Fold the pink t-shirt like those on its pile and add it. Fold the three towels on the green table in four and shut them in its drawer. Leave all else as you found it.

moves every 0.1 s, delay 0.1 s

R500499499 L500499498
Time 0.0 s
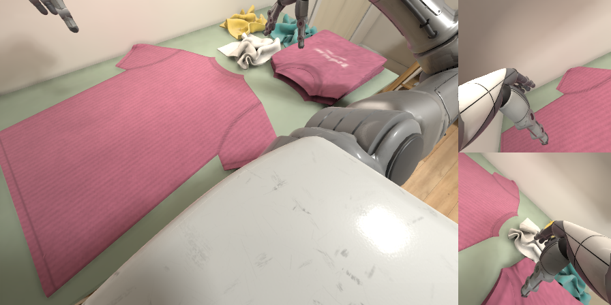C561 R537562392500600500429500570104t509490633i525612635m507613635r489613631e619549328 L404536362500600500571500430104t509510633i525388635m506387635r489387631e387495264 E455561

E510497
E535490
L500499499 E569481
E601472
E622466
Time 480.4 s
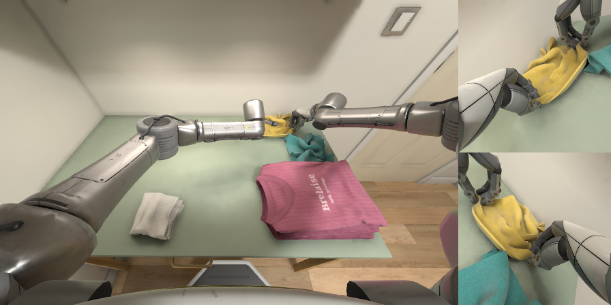C549 R580630411500600503462497593000t518545635i524563633m508560637r489556631e619542312 L530631405501600504472504404000t519449633i525432635m506433634r489435631e446571332 E500549

R499476497503500499500t505536481 L498477499503500501500t503471484
R499472496504501499500t505536481e505489495 L497473499504499500500t503471484
R498470497505502500500t505536481 L497472500505499500500t503471484
R498470497506502501500t505536482 L497471501506499500500t503471484e495487503
R499471497506502501500t505536482 L496471501506499500500t503471484e495487503
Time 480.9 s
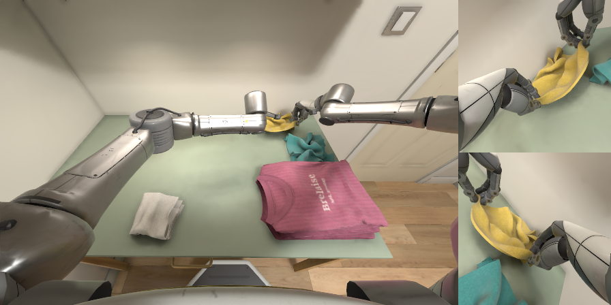C549 R579615411500599511464490593000t518545635i524563633m508560637r489556631e624537306 L529617405500599512473511404000t519449633i525432635m506433635r489435632e442565334 E500549

R499471496506503500500t505535482 L495471501506499500500t503471484e495488503
R498472496506502500500t505535482 L495472501506499500500t503471484e494490502
R499475497506502500500t505535481 L494474502506499500500t503471484e495491502
R499478497505502501500t505535481 L495477502505499499500t503471484e497492502
R499483497504501501500t505535481 L496481501504499500500t503471484
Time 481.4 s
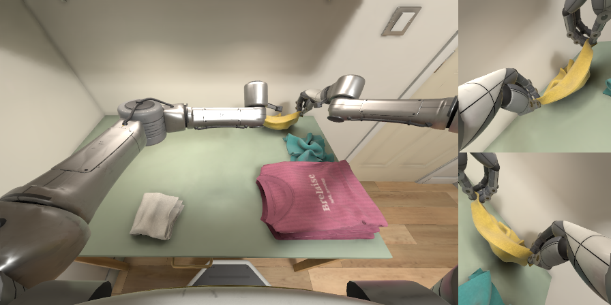C549 R579602410501598522469480593000t518545635i524563633m508560638r489556631e629535300 L527604407500598522475521406000t519448633i525432635m506433635r489435632e438559335 E500549

R499487498t505535482 L497487500t503471484
R499493498501500500500t504535482 L498493499501500500500t503471484
Rt504535482 Lt503471484
Rt504535481 Lt503471484
Rt504535481 Lt503471484
Rt504535482 Lt503471484
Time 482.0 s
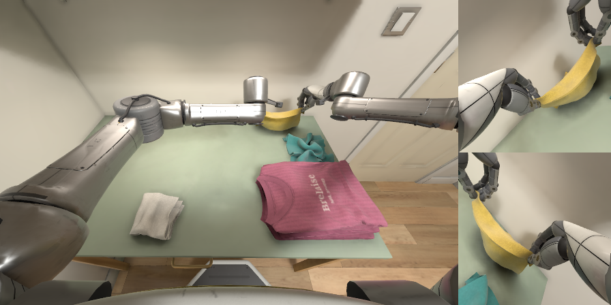C549 R579599410500597524469477592000t518546635i524563633m509560638r489556631e630534299 L526600407500597524475523406000t519448633i525432635m506432635r489435632e437558335 E500549

Rt504535482 Lt503471484
Rt504535482 Lt503471484
Rt504535481 Lt503471484
Rt504535481 Lt503471484
R499497499501500500500t504535482 L499497499t503471484
R499489497503501500500t504535482 L499489499503500500500t503471484
R498480495505502500500t504535482 L498479498505500500500t503471484
R497470493507502501500t504535481 L496469496507500500500t503471484
R496464493509502501500t504535481 L493463496509500500500t503471484e491485502
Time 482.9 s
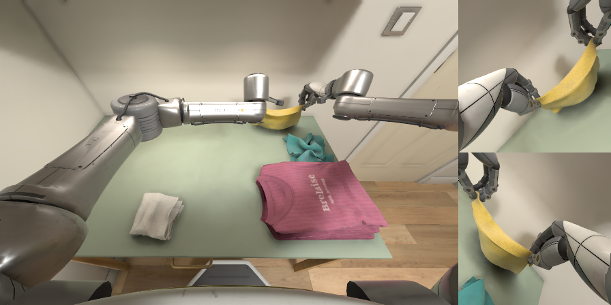C549 R579592409500595530471471591000t518546634i524563633m509560638r489556631e632534295 L526593407500595530475529408000t519448633i525432635m506432635r489435632e435555336 E500549

R493461492510502501500t504535481 L490460495511500500500t503471484e489486502
R491463491511503501500t504535481 L487462495511500500500t503471484r500501500e486487501
R488467491510503501500t504535481 L485466494510500499500t503472484e483488500
R485470491508502501500t504535482 L482469494508500500500t503472484m500510496
R478472490506501500500t504535482 L475472492506500500500t503472484
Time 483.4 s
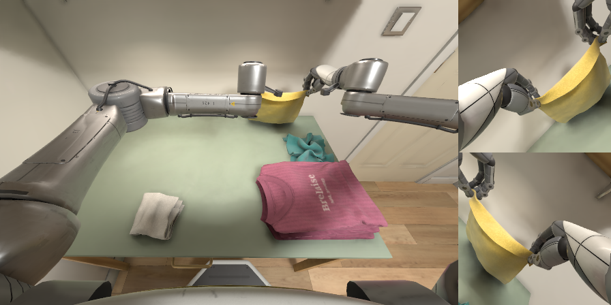C549 R574573405501589547476455586000t518546634i524563633m509561638r489556631e636533291 L519574406500588547475546414000t519448633i525432635m506432635r489436631e426548336 E500549

R470474490504500500500t504535482 L467473491504500500500t503472484
R463476489504500500500t504535482e491495513 L461477489503500500500t503472484
R460481488503500500500t504535482 L458482487502500500500t503472484e462492492
R460488487t504535482 L458488486501500500500t503472484e462494490
R461493486500499500500t504535482 L460493486t503472484
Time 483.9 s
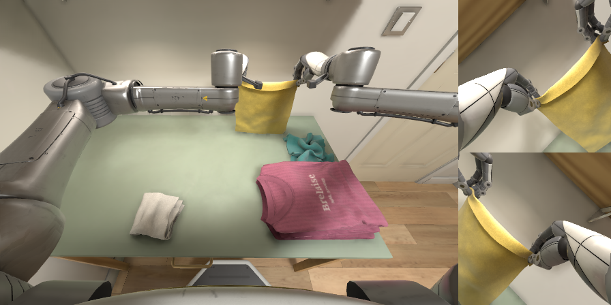C549 R557563400501586552476450583000t518546634i524563633m509561638r489556631e632531296 L500563400500585552475551417000t519447633i525431635m506432635r489436631e407544332 E500549

R462496485498498499500t504535482i499487495 L460497486498501501500t503472484
R461498485497498499500t504535482 L460499485496501501500t503472484e462494484
R460498484496498499500t504535482 L459499484495501501500t503472484e462492481
R460498482496499499500t504535482 L459499482495501501500t503472484e462493480
R460497481496499499500t504535482 L459498481496501501500t503472484e462492477
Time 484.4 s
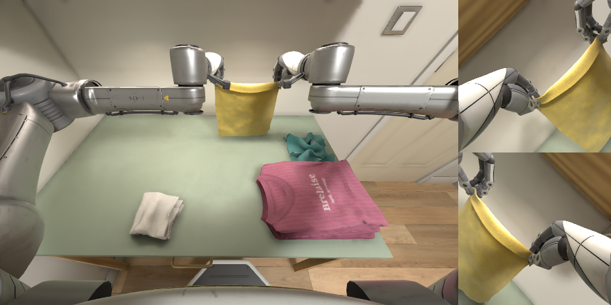C549 R536562392500588547473454585000t518546634i524563634m509561638r489556631e623530306 L480562392500588548473546415000t519447633i525431635m506432635r489436631e387541323 E500549

R461500480496498499500t504535482 L461499480496502501500t503472484
R462499479496498499500t504535482 L462499480495502501500t503472484
R464499478495499499500t504535482e476493520 L464499479494501501500t503472484
R465499476493498499500t504535482e475489518 L465499477493501501500t503472484
R466499475491498499500t504535482r500499500e475488517 L466499474491502501500t503472484
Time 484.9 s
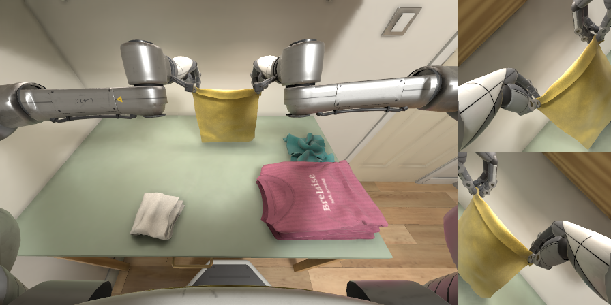C549 R519562382501591541470461587000t518546634i524563634m509561638r489556631e614528315 L462562382500591541471539413000t519447633i525431635m506432635r489436631e372537311 E500549

R468499472490498499500t504535482e476487515 L467499472490502501500t503472484
R470500470490498499500t504535481 L470499470490502501500t503472484
R473501468489498499500t504535481 L474500469489502501500t503472484
R477501468489498500500t504535481 L477501469488502501500t503472484
R483501471488499500500t504535481 L483502470488501501500t503472484
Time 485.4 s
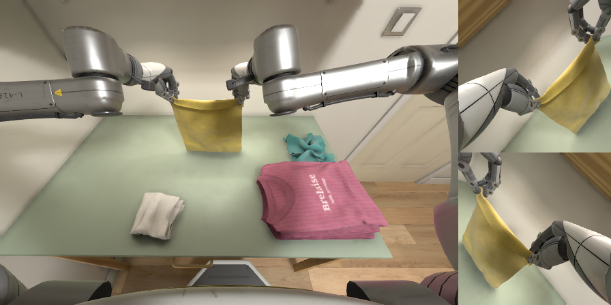C549 R503563367501597524467478592000t518546634i524563633m509561638r489555631e602522323 L447563367500597524466523409000t519448633i525432635m505433635r489436631e358529294 E500549

R489502474488499500500t504535481 L489502473488500501500t503472484
R494502479490500500500t504535481 L494501480489500500500t503472484
R497501485493500500500t504535481 L497501486492500500500t503472484
R499501492496500500500t504535481 L499500492t503472484
Rt504535481 Lt503472484
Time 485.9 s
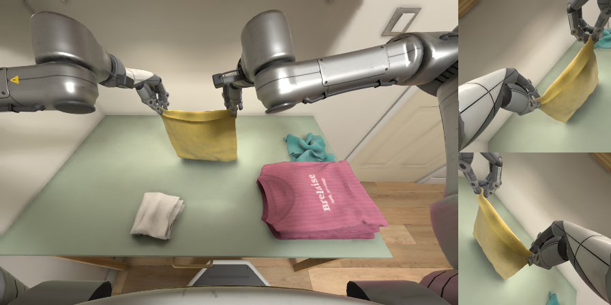C548 R498564355501600507466493594000t518546635i524563633m509561638r489555631e597518325 L441565355500600508466507406000t519448633i525432635m505433635r489436631e354522285 E500549

R501499499t504535481 Lt503472484
Rt504535481 Lt503472484
Rt505535481 Lt503472484
Rt505535481 Lt503472484
R502499499t504535481 L502499499t503472484
R503499499t504535481 Lt503472484
Rt504535481 Lt503472484
Rt504535481 Lt503472484
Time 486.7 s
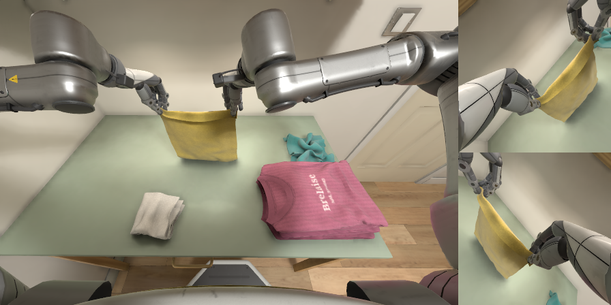C549 R499564355501600507466494594000t518546635i524563633m509561638r489555631e597518324 L442565355500600507466507406000t519448633i525432635m505433635r489436631e354522285 E500549

Rt504535481 L501499499t503472484
Rt504535481 Lt503472484
Rt504535481 Lt503472484
Rt504535481 Lt503472484
Rt504535481 Lt503472484
Rt504535481 Lt503472484
R501497498t504535481 L501497498t503472484
R501495498499500500500t504535481 L501494498499500500500t503472484e502494501
R501491497t504535481 L501490497t503472484
R501487497499500500500t504535481 L501487496498500500500t503472484
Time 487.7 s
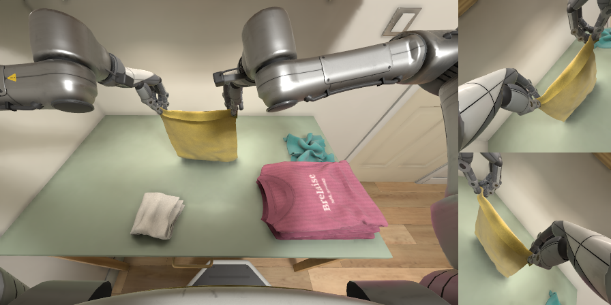C549 R499563355501600506466495594000t518546635i524563633m509561638r489555631e597517324 L442564355500600506466506406000t519448633i525432635m505433635r489436631e354520285 E500549

R501486496498500500500t504535481 L501486496t503472484
R501486496t504535481e500490497 L501486497498500500500t503472484
R501489497499500500500t504535481e500491497 L501489497t503472484
R501491498499500500500t504535481 L501491497t503472484
R501495498t504535481 Lt503472484
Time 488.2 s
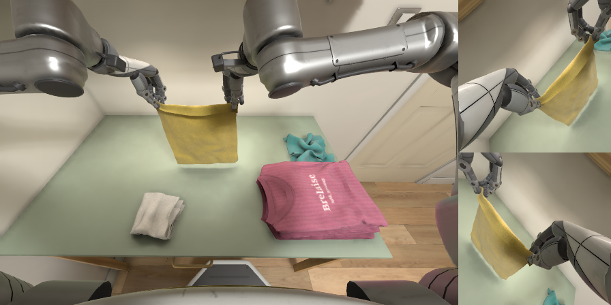C548 R499558354501600504466496594000t518546635i524563633m509561638r489555631e597513323 L442558354500600504466504406000t519448633i525432635m505433635r489436631e355518284 E500549

Rt505535481 Lt503472484
Rt505535481 L501499499t503472484
Rt504535481 Lt503472484
Rt504535481 Lt503472484
Rt504535481 Lt503472484
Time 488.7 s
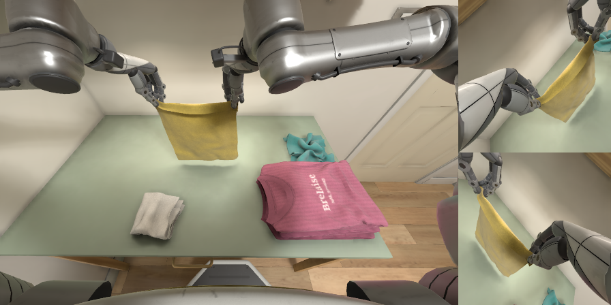C549 R499556353501600503466497594000t518546635i524563633m509561638r489555631e597512323 L442557354500600504466504406000t519448633i525432635m505433635r489436631e355517284 E500549

Rt505535481 Lt503472484
Rt505535481 Lt503472484
Rt504535481 Lt503472484
Rt504535481 Lt503472484
Rt504535481 Lt503472484
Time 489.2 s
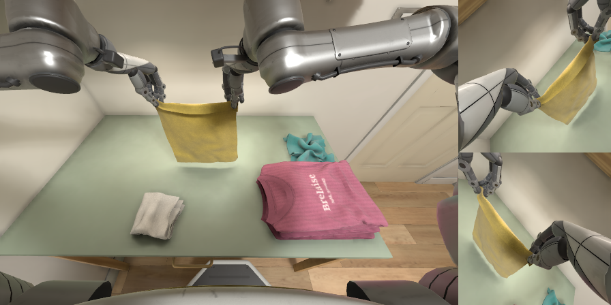C548 R499556353501600503466497594000t518546635i524563633m509561638r489555631e597512323 L442557354500600504466504406000t519448633i525432635m505433635r489436631e355517284 E500549

Rt504535481 Lt503472484
Rt505535481 Lt503472484
Rt505535481 Lt503472484
Rt504535481 Lt503472484
Rt504535481 Lt503472484
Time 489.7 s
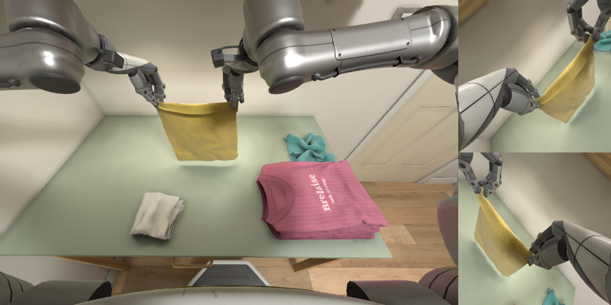C548 R499556353501600503466497594000t518546635i524563633m509561638r489555631e597512323 L442557354500600504466504406000t519448633i525432635m505433635r489436631e355517284 E500549

Rt504535481 Lt503472484
Rt504535481 Lt503472484
Rt505535481 Lt503472484
Rt505535481 Lt503472484
Rt504535481 Lt503472484
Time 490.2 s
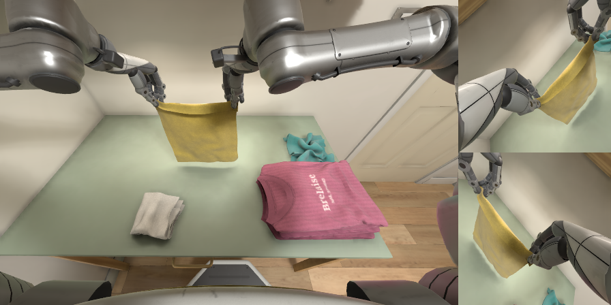C548 R499556353501600503466497594000t518546635i524563633m509561638r489555631e597512323 L442557354500600504466504406000t519448633i525432635m505433635r489436631e355517284 E500549

Rt504535481 Lt503472484
Rt504535481 Lt503472484
Rt504535481 Lt503472484
Rt505535481 Lt503472484
Rt505535481 Lt503472484
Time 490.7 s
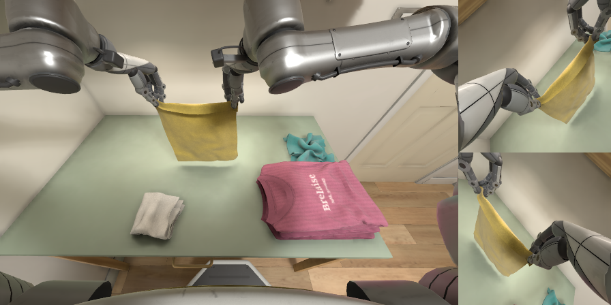C548 R499556353501600503466497594000t518546635i524563633m509561638r489555631e597512323 L442557354500600504466504406000t519448633i525432635m505433635r489436631e355517284 E500549

Rt504535481 Lt503472484
Rt504535481 Lt503472484
Rt504535481 Lt503472484
Rt504535481 Lt503472484
Rt505535481 Lt503472484
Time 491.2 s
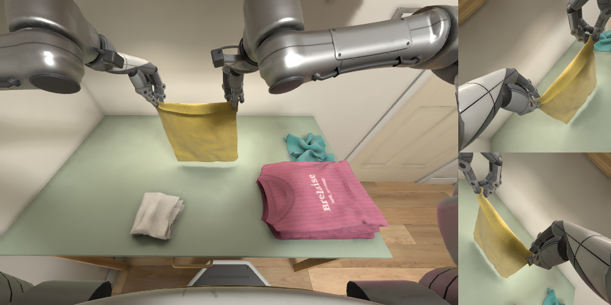C548 R499556353501600503466497594000t518546635i524563633m509561638r489555631e597512323 L442557354500600504466504406000t519448633i525432635m505433635r489436631e355517284 E500549

Rt505535481 Lt503472484
R501504499t504535481 L501504499t503472484
R501510499t504535481 L501510499t503472484
R501515499501500500500t504535481 L501515499501500500500t503472484
R501518499502500501500t504535481 L500517499t503472484
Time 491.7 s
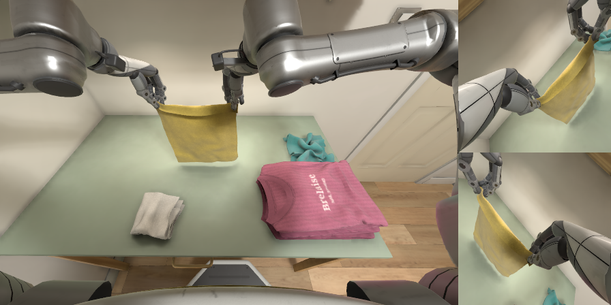C548 R499558354501600503466497594000t518546635i524563633m509561638r489555631e597513323 L442559354500600504466504406000t519448633i525432635m505433635r489436631e355518284 E500549

R501516503503500500500t504535481 L500515504503500500500t503472484
R501511510504500500500t504535481 L501511511505500500500t503472484
R501507519506500500500t504535481 L501508519506500500500t503472484
R501507525506500500500t504535481 L501507524506500501500t503472484
R501508526506500500500t504535481 L501507525506500500500t503472484
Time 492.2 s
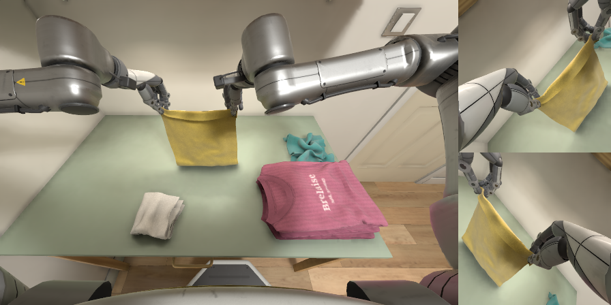C548 R499566360501599511466490594000t518546634i524563633m509561638r489555631e597521326 L442566360500599511466510407000t519448633i525432635m505433635r489436631e355525288 E500549

R502509524506500501500t504535481e500511502 L501509523506500500500t503472484
R501511521505500501500t504535481e499513503 L500510521505500500500t503472484
R501511520505500500500t504535481e498514504 L500511521505500500500t503472484
R501513520504500500500t504535481 L501512520505500500500t503472484
R502514520504500500500t504535481 L501514520504500500500t503472484
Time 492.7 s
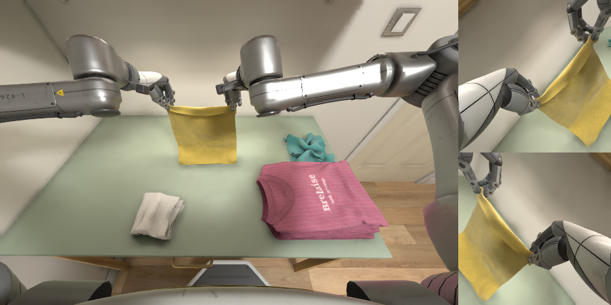C548 R498572373501598520466482592000t518546634i524563633m509561638r489555631e596528327 L442572373500598520466518408000t519447633i525432635m505433635r489436631e357532293 E500549

R502514519504500501500t504535481 L501514519504500500500t503472484
R501515519503500501500t504535481 L501515519503500500500t503472484
R501515518503500500500t504535481 L501515518503500500500t503472484e506514510
R501516518503500500500t504535482 L500516518503500500500t503472484e505514509
R501516518503500500500t504535482 L501516518504500500500t503472484e506516510
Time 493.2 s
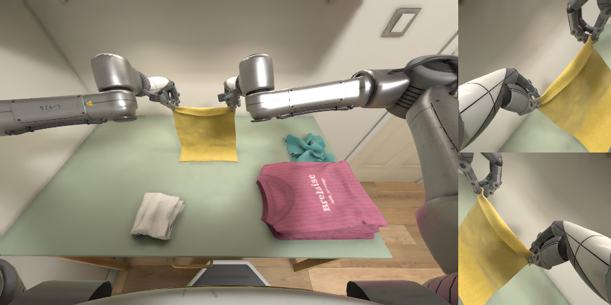C549 R499580382501597524466478591000t518546634i524563633m509561638r489555631e595534328 L442580383500597524466522409000t519447633i525432635m505433635r489436631e359538297 E500549

R501517518503500501500t504535482 L501516518t503472484
R501516517503500501500t504535481 L501516517502500500500t503472484
R502516517t504535481 L501516517502500500500t503472484
R501516517502500500500t504535482 L501516517503500500500t503472484
R501517517t504535482 L500517517t503472484
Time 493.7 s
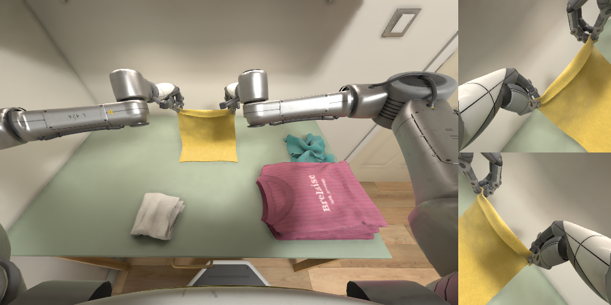C549 R499590394501596528466474590000t518546634i524563633m509561638r489555631e592543329 L442590394500596528466526410000t519447633i525432635m505433635r489436631e363548302 E500549

R501518517502499500500t504535482e493512503 L500517517502500500500t503472484
R501517517t504535482 L501517517t503472484
R501516517502500501500t504535482 L501517517502500500500t503472484
R501516517t504535482 L501516517t503472484e511511510
R501517517t504535482 L500516517t503472484
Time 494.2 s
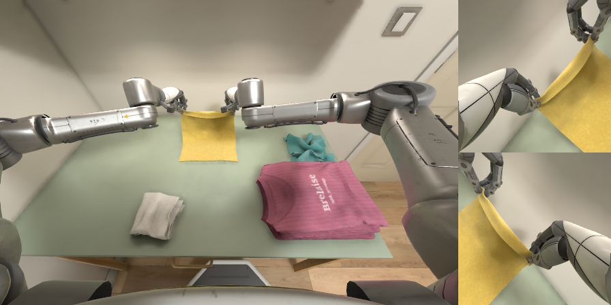C549 R499599403501595530466472590000t518546634i524563633m509561638r489555631e589549330 L442599404500595530465528411000t519447633i525432635m505433635r489436631e368554306 E500549

R501516517t504535482 L500515518t503472484
R502515516t504535482 L500515516t503472484
R501513514t504535482 L501513514t503472484
R501509511t504535482 L501509510t503472484
R501506508t504535482 L501506507t503472484
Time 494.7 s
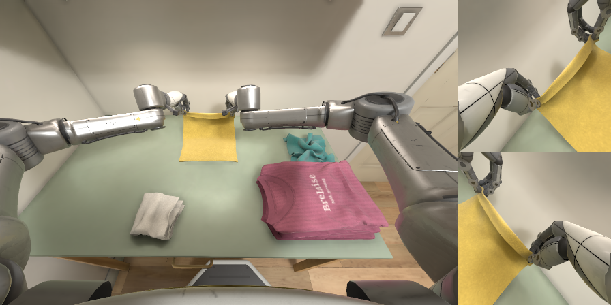C549 R499607412501595530466472590000t518546634i524563633m509561638r489555631e585554331 L442607412500595530465529411000t519447633i525432635m505433635r489436631e372559309 E500549

Rt504535482 L501503503t503472484
R501500500t504535482 Lt503472484
Rt504535482 Lt503472484
R501499499t504535482 Lt503472484
Rt504535482 L500499499t503472484
Rt504535482 Lt503472484
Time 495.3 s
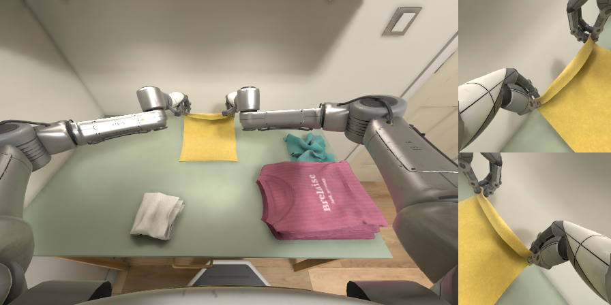C549 R499609414500595531466471589000t518546634i524563634m509561638r489555631e585555331 L442609414500595531465529411000t519447633i525432635m505433635r489436631e373560310 E500549

R501498495499500500500t504535482 L500498496499500500500t503472484
R501496490497500500500t504535482e502492500 L501496490497500500500t503472484
R502495484495500500500t504535482e504488500 L502494484495500500500t503472484
R502494480494500500500t504535481 L502494480494500500500t503472484
R502496477492500500500t504535481 L501496477492500500500t503472484
R502498476491500500500t504535481 L502498475491500500500t503472484
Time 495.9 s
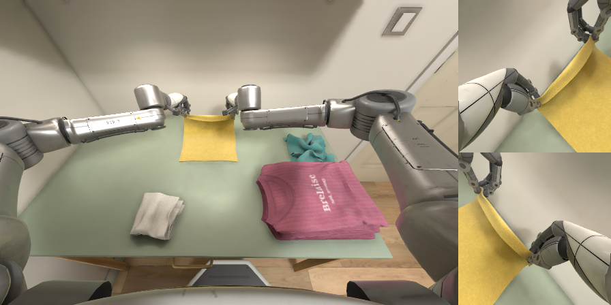C549 R499607407500597524466478591000t518546634i524563633m509561638r489555631e588550331 L442607407500597524466522409000t519447633i525432635m505433635r489436631e370555308 E500549

R502501474490500500500t504535481 L502501474490500500500t503472484
R502503474490500500500t504535481 L502503474490500500500t503472484
R501504474490500500500t504535481 L501504475490500501500t503472484
R501505475490500499500t504535481m497482491e500492501 L501505475490500501500t503472484e498488499
R501507476490500499500t504535481e499493501 L502507475490500500500t503472484
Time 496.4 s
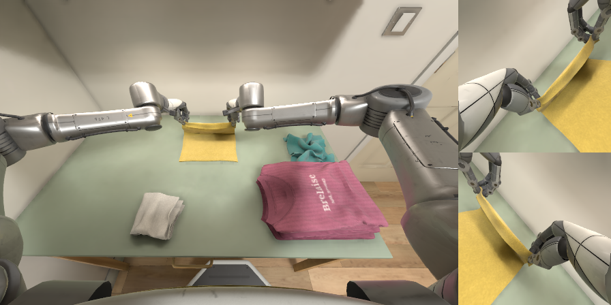C549 R500609394500600508466492594000t518546635i524563633m509561638r489555631e590548330 L443609395500600509466508406000t519448633i525432635m505433635r489436631e368551307 E500549

R502509476490500500500t504535481e501496500 L501508476489500500500t503472484
R502511476489500500500t504535481e502500499 L501511477489500500500t503472484
R502513478489500500500t504535481e500503500 L501513478490500500500t503472484
R500515479490500500500t504535481e499504500 L501514479491500500500t503472484
R500516479492500500500t504535481 L501515479492500500500t503472484
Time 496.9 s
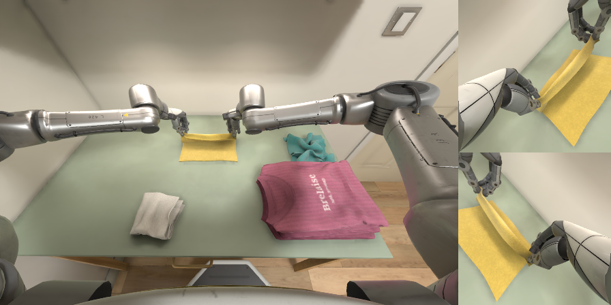C549 R500615381501599488466511593000t518546635i524563633m509560638r489555631e591546330 L443615381500599489466490407000t519448633i525432635m505433635r489436631e366547305 E500549

R501515481494500500500t504535481 L500515481493500501500t503472484
R502514484495500500500t504535481 L500515484494500501500t503472484
R501511489496500500500t504535481 L501511489496500500500t503472484
R501509492497500500500t504535481 L501508492497500500500t503472484
R501505495498500500500t504535481 L501504495498500500500t503472484
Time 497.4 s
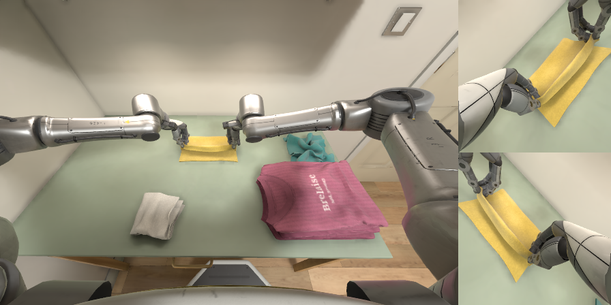C549 R500623372501598479466520592000t518546635i524563633m509560638r489555631e592550329 L443623373500598479466480408000t519448633i525432635m505433635r489436631e366550305 E500549

Rt504535481 Lt503472484
Rt504535481 L500499499t503472484
Rt504535481 L500499499t503472484
Rt504535481m497484492 Lt503472484
Rt502524488i499494497m497489494r500506501 Lt501483490i498511496m501504498r500495500
R501499498t498496498i500510501m498509498r500521502 L501499498501500500500t497511500i499495500m501490500r500489501
R501499498501500500500t495472500i501523502m499527500r500531501 Lt494533502i500481501m501481501r500477500
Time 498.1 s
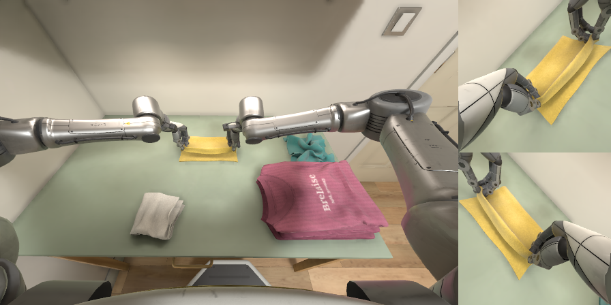C549 R500623372501597478466521592000t518546634i524563633m508561638r489559632e592551329 L443624372500597478466479408000t519448633i525432635m506433634r489434631e366550305 E500549

Rt495468501i500526502m499524499r500524499 L500499498501500500500t494534502i500478501r500482500
R500499498501500500500t495469500m499516498 L500499499501500500500t495532500m500485500
R500499498502500500500t498486499i500507500m499508498r500507499 L501500498501500500500t498515499i500494500m500493500r500493499
L501499498501500500500
R501500498 L501499498502500500500
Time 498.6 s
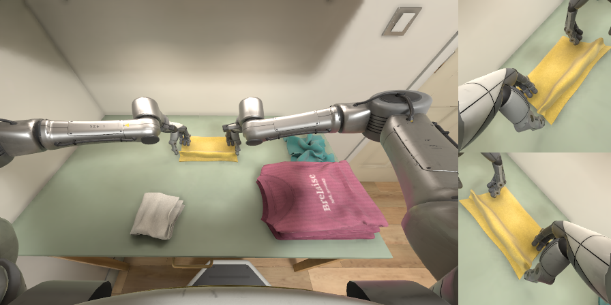C549 R500623371501598480466519592059t512513634i525590635m507586635r488587631e592551329 L443624372500598479466481408060t513486634i525410635m506411635r489413632e365550304 E500549

R501500498501500500500 Lr500499500
hold
R500499498501500500500 L500499499501500500500
R500499498501500500500 L500499498
R500500498502500500500 L501499498501500500500
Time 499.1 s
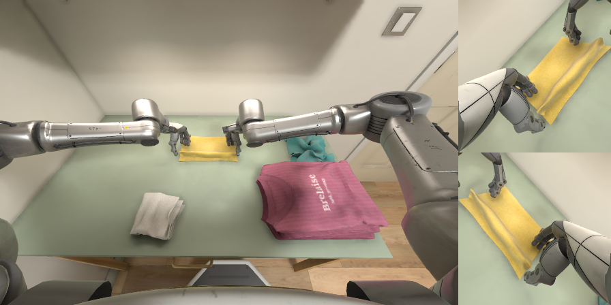C549 R500624371501598481466518592062t512512634i525590635m507590635r488590631e592552329 L443624371500598482466483408062t512488634i525410636m506410635r489410631e365551303 E500549

L501500498501500500500
L501500498502500500500
R501499498501500501500
hold
R501499498501500500500 L500499498501500501500
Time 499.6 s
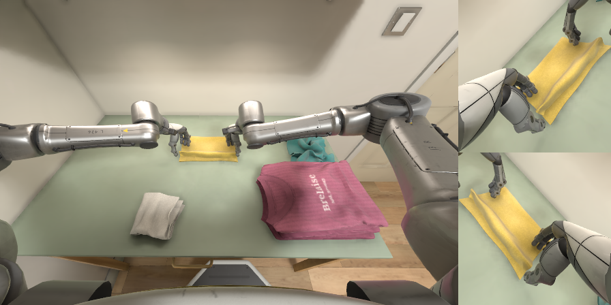C549 R500624371500599483466516593062t512512634i525590635m507590635r488590631e593553328 L443624371500599484466485407062t512488634i525410636m506410635r489410631e364552302 E500549

hold
R500500498501500500500 L501500498501500500500
R501500498502500500500
R501500498 L501499498502500500500
hold
